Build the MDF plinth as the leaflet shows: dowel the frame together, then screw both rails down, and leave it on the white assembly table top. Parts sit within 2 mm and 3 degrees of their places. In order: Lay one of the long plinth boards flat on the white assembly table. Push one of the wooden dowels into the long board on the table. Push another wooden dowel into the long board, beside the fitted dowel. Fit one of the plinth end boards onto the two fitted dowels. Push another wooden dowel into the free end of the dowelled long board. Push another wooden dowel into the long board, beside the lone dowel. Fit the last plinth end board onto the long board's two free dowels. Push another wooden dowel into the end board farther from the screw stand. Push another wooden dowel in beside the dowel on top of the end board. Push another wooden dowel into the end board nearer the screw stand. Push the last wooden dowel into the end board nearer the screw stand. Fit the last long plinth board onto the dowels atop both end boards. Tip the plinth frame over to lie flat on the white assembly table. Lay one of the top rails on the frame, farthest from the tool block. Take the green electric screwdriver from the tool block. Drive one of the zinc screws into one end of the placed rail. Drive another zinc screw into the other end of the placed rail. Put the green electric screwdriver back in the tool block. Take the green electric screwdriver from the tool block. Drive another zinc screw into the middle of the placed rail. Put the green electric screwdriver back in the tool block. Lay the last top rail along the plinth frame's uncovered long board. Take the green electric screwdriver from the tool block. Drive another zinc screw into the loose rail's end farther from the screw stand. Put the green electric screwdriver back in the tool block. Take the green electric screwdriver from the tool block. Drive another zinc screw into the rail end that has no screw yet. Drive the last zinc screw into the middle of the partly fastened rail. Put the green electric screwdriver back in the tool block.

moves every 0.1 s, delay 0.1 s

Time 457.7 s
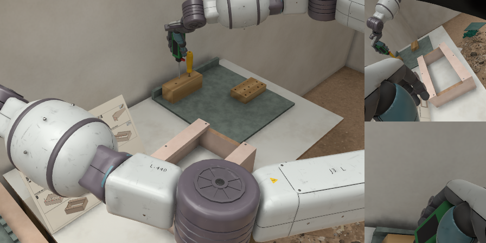C539 R495699606497600508467491594030t498532649i533577653m511589655e620629565 L438666411499600500441500419051t521478653i530407655m506407655e514614337

R493516522
R497516508
R499510500
hold
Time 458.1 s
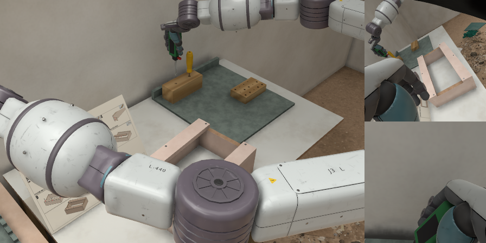C539 R491706617497600508468491594030t498532649i533577653m511589655e614634561 L438666412499600500441500419051t521478653i530407655m506407655e514614337

hold
Rt512536489
hold
hold
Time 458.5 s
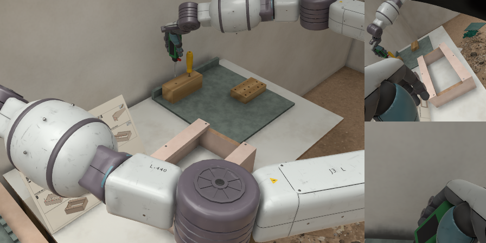C539 R491707617497600509468490594030t498532649i533577653m511589655e614634561 L438666411499600500441500419051t521478653i530407655m506407655e514614337

R501505500500499500500
R502511500
R502514500500499500500
R501512500
